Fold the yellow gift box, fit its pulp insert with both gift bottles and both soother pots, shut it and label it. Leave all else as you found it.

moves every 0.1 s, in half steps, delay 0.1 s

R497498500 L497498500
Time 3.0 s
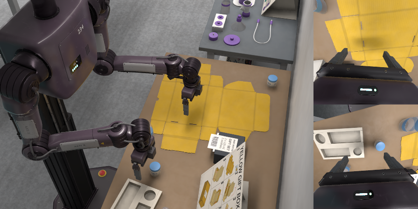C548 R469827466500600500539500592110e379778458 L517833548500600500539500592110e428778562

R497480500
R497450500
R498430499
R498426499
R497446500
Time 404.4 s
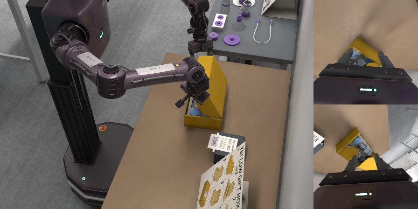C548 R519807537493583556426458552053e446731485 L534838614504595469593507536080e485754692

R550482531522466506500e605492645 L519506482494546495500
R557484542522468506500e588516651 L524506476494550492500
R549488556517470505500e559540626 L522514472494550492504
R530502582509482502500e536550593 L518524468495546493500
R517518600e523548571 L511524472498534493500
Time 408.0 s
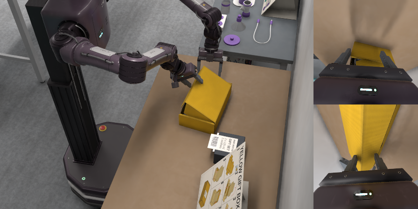C548 R525832577558580514419556517052e463736505 L542848606492593463598500479090e492755675

R496516499494500468500
R496516499494500473500
R494518500496500478500
R494518500498500485500
R492520501e505518504
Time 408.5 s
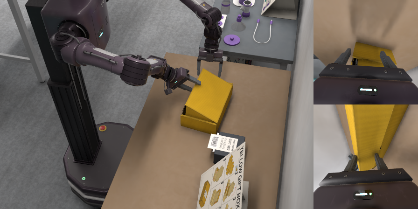C548 R524836577577563510437576514053e465741507 L542848606492593463598500479090e492755675

R492510501502500513500e487528478
R486502501508500533500e479520469
R480496501512500550500e484506476
R476492503513500562500e495492493
R473490503513500564500
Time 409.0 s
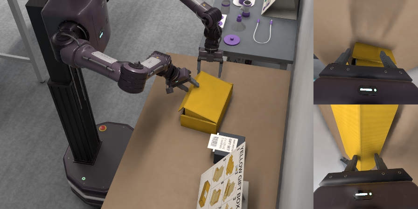C548 R521838578558580515419555517052e462745503 L542848606492593463598500479090e492755675

R475490505513500564500
R476490506513500562500
R479490506512500556500
R485502502508500533500
R490516502502500513500
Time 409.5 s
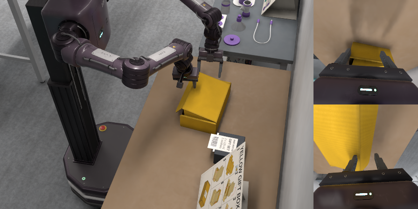C548 R515836579508597525402502521052e465743507 L542848606492593463598500479090e492755675

R492526501
R492532501
R493532499
hold
hold
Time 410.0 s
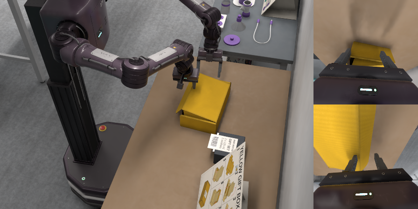C548 R515837579508596525402502521052e465744508 L541847606492593463598500479090e492755675

hold
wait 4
L503500500
hold
hold
hold
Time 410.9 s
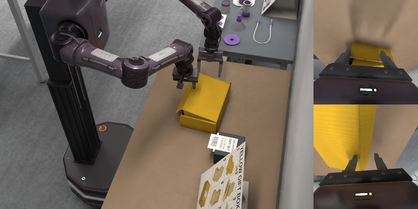C548 R515837579508597525402503521052e465744508 L542848606492593463598500479090e493755674

L505468515500498500464
R493526499500500506500 L512436529502494501460
R494510498500510506500e500500503 L512430529506472502460
R500490494500520506500 L506440521510450504460
R504470490502520504500 L500450516513436503460
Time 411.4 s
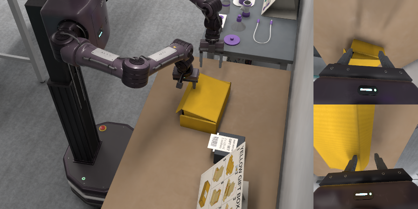C548 R515837579508597524404502526052e465744508 L544836611497594465600502495073e492751680

R508450491502516501500 L493460508513430503460
R511438491 L489468501511426502460
R513436488500504500494 L487478497510426501463
R510438477500512500500 L489488491507426501500
R502442459500526503479 L488494484504426498500
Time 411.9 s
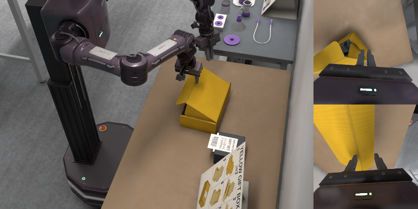C548 R519822576510597524407500537052e464738506 L543827613514597479581501559001e489749686

R487460430500544503500e467482453 L483498480503428497500e514502472
R474482408499560502472 L480502474503432497500e520486459
R468492397499568502500 L479508469503452497500e518490458
R469492396500570503489 L484512467501476498500
R471496400499570504500 L490512481500490500500
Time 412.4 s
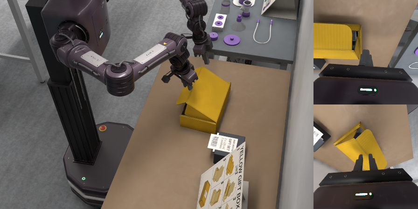C548 R514815554518597516437499578010e453735491 L539828606525597493537498593000e492749678

R476500410497572503495 L495504496
R487514438497574500500 L497500503
R499528465496576499500e510512506
R505538483494576498500e530512524
R508544494495570496500e540508533
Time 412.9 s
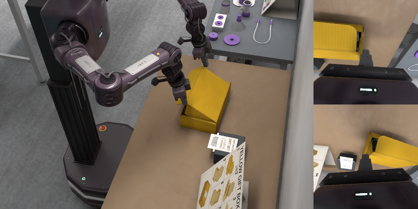C548 R511818535523597499503500600000e444737483 L538829604525597493534498594000e493749676

R507548504495552496500e541506536
R505542510497530497500e535506530
R498528509
hold
hold
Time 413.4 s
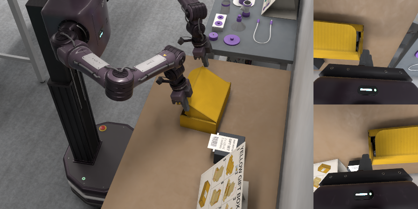C548 R512829536523597488536503593000e452739490 L539829604525597493534498594000e493749676

hold
hold
hold
R499500502
R502500501 L496498502
hold
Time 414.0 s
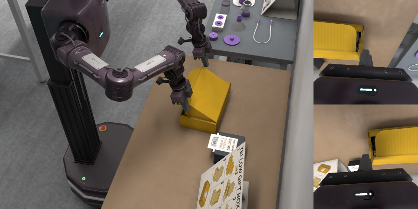C548 R512829536523597488536503593000e452739490 L538829604525597493534498594000e493749676

hold
L497500500
hold
R499498504 L497498497
R502496507 L494496492
R504496511 L494496489501500498500e506490487
R504498511 L494498489e507486483
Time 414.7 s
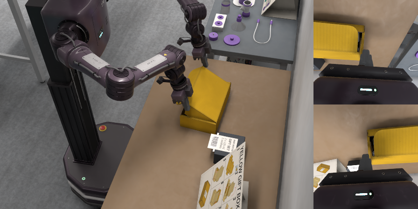C548 R513829537523597488536503593000e453739491 L538829603525597493534498594000e493749675

R504498511 L494498489e506488484
R502498513 L494498489
R501500511 L494500492
hold
R501496508501498498500 L491496495
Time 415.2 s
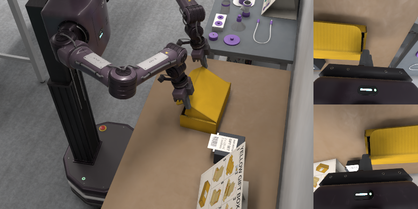C548 R514829539523597488536503593000e455740493 L537829601526597495534496594000e494747673

R498490509503496500500 L487490497499498502500
R495484512503494500500 L482484500499494502500
R492480515503492500500 L472480505497492503500e500478503
R492476515503490500500 L468476506497492503500e501466508
R494474516504490501500 L469474508497492503500e500466506
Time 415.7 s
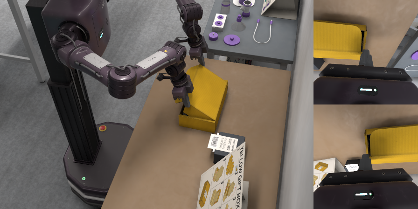C548 R513826540522597489532504595000e454739492 L533826603524597496529496595000e494744674

R495474517504490501500 L471474506497492503500e498474506
R498476517504490501500 L472476508497492503500e498478506
R502476515504490501500 L479478506496492505500e498480506
R508474515504492501500 L487476502495494503500e496478507
R516474512507494501500e506482508 L500476497495496503500e497478500
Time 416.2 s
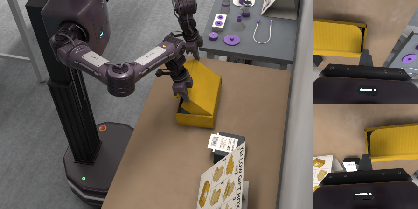C548 R513820542521598492523503597000e454736492 L528820607522598498522497598000e493737677

R524476505507496501500e506472511 L516476490496498505500e502484489
R534474501506498502500e510474516 L529474485496500505500e506476478
R540476500506498502500e513484519 L536476483496502505500e505476476
R543478500507498501500e514486520 L540478482495502503500e507486471
R545478500507498501500e517480526 L541480483493502505500e506488468
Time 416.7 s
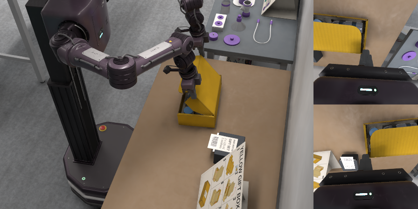C548 R521815541518598496521500598000e455730495 L535815606518598497521500598000e493730674

R547480498506498502500e522482533 L543482482495502506500e506484463
R548484500505498504500e525492538 L546486481496502505500e508486454
R549490498505500504500e530500542 L546490481498500506500e508494446
R549494498505500504500 L546494481499500507500
R528496501 L526496486
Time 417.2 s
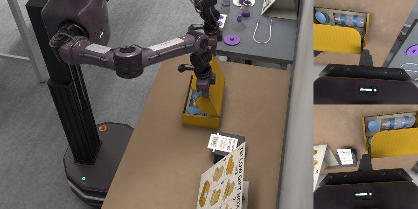C548 R534812538513599499521498598000e461727503 L548812603512599496520502598000e495726665

R491496511501498496500 L487496494495502496500
R461496517501498493500 L459498501495502490500
R452496519501500493500 L449498503497500492500
R454502519501500493500 L451504502498500496500
R460508515500500494500 L455510500498500496500
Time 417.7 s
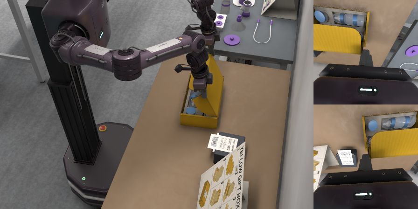C548 R529812539516599498521498598000e459727500 L543812604516599495521501598000e494726667

R469508505 L468508506
R479500490 L486502519
R487496481 L496498523
hold
L497498503500500500500
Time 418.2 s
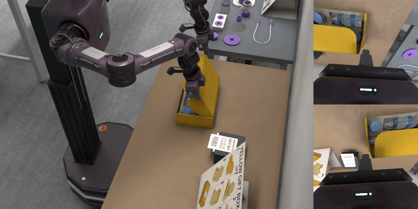C548 R524813537518598498521498598000e455728494 L539814608517598495521502598000e493727675

hold
hold
R465524480495500493513e477506475 L478522534501500493513e490506536
R431548461493500486524e450516445 L456546565499502486524e476516570
R416558466495502485500e445528444 L441558565499502486500
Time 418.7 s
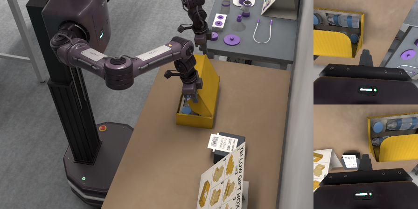C548 R519817534521598496521499598000e452728492 L536817613521598495521500598000e492728678

R418564484495502488531e456530459 L435564547498500487531
R428574506497500492500 L432572523498500490500
R442576529497500495514 L436574497500500494504
R470558562497502497500 L449556458503498497500
R495536581496502499500 L463536430505498497500e541516414
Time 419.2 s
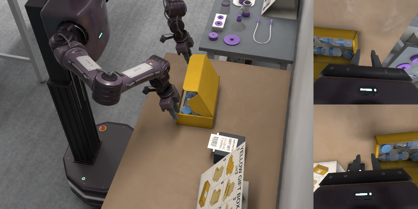C548 R500836535530595492522501598032e444737483 L519836619530595494521499598032e487737691

R504516556497500500500 L478516446
R498502520
R495496503
L496496502
hold
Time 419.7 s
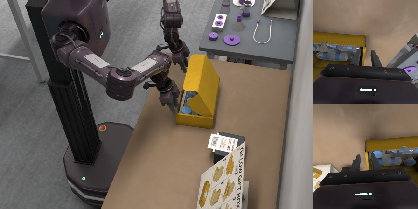C548 R501839545530595491522503597032e453740491 L515839610531595496521497598032e493739679

hold
R501500498 L501500498
R500500497
L500498500
R497498500
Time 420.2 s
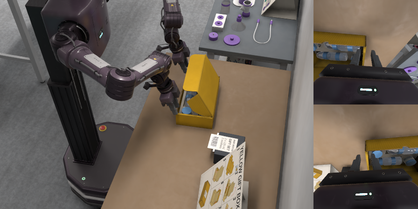C548 R501839545530595491522502597032e453740491 L516839610531595496521497598032e493739679

hold
hold
R499498502500500500468
hold
hold
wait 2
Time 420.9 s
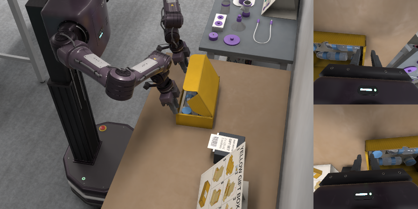C548 R501839545530595491522502597019e453740491 L516839610531595496521497598032e493739679

hold
hold
hold
R500498516500500497500
R504496544502500494500
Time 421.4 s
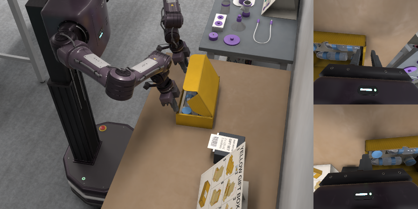C548 R501839545530595491522502597000e453740491 L516839610531595496521497598032e493739679

R506500563502498494500e535504542 L506502500498500490500
R509510569 L520508499497498470500
R511518557 L531512498494498458500e496540507
R505526539501500498500e517540529 L534514495493498454500e488560516
R503526521e504544511 L537518495494498458500e490556515
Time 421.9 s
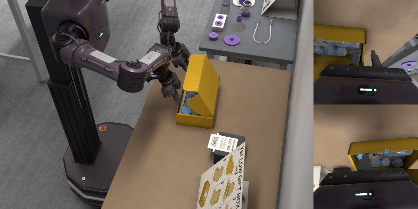C548 R504842561533594492521501598000e462743502 L521841609552585494519496598032e492743679

R500520506 L536524492496498468500e493544508
R500514500 L536526492498498477500e498528493
R498514499 L538528493498498485500e502518486
R498518499 L539530492498500487500e503516484
L538530493498500487500e504514480
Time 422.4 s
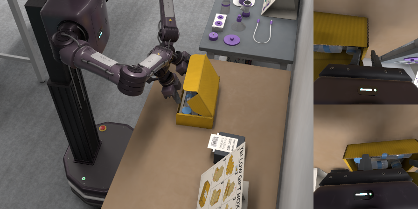C548 R504845563535594493521500598000e462749503 L531849607570571493516494599032e491754680

L531522498498500490500
L516510503
L506500508
L502498513
L504498517
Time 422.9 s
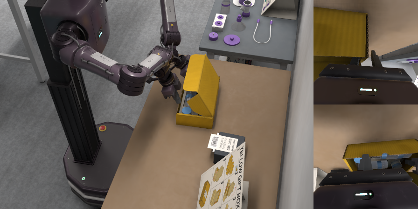C548 R505846563535594492521500598000e462749503 L537852607574567492516495599032e492755677

L504498520
L505498518
hold
L505500512
L506504511
L506506511
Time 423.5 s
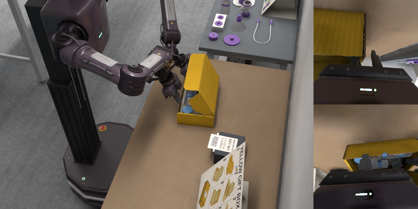C548 R505846563535593493521499598000e462749503 L537852609574567490517496599033e491753679

L505510512
L505512512e497512503
hold
hold
hold
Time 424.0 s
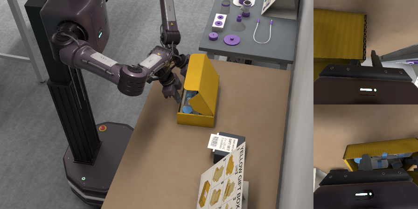C548 R505846563535593493521499598000e462749503 L537853609574566490516496599033e491754679

L504506511
R494518495 L502506510
L503504508
R493518496 L502504507
R494518498
L500504506
R493518499 L502504504
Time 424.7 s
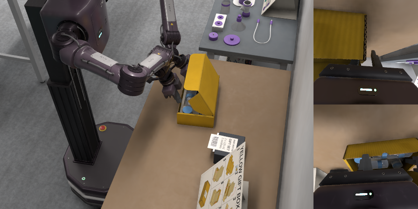C548 R505846563535593493521499598000e462749504 L537853609574566491516496599032e491755679

R494518500 L500504503
L500502503
L500502500
hold
L498500499
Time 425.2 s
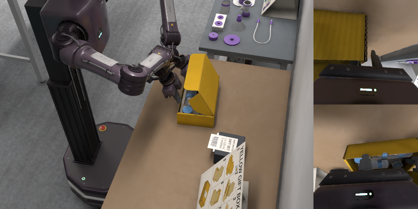C548 R505846563535593492521500598000e463749504 L537854609574566492516495599032e491756678

hold
R494516500 L497496497
R494512500 L490486499500498503500
R494504500 L480476501499498507500
R494498500 L466468505499500510500
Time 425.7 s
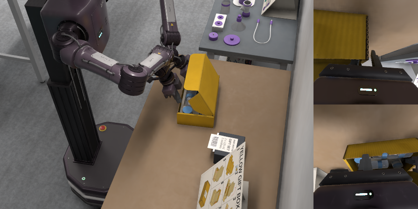C548 R505845563535593492521500598000e463749504 L536853608574567493515495599032e491756679

R493490496500500503510 L455464506501500511500e486502531
R492470472500498503509 L449460506501500514500e486504525
R491458444499496502532 L448460505503502518500e489506519
R488470423499498504500 L451470505505502531500e495508506
R486488419498500506500 L455482503507502543500e505502491
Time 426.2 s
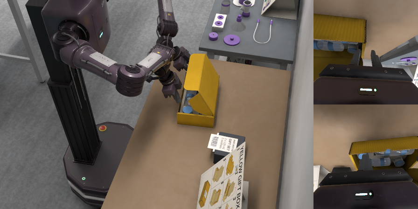C548 R504840558533594492520501598000e459745498 L525843610564576492516496599032e487757688

R489498448 L459486504508500549500e511492481
R496500483499500502500 L463486505506500548500e513484479
L478492504505500531500
L490498502
hold
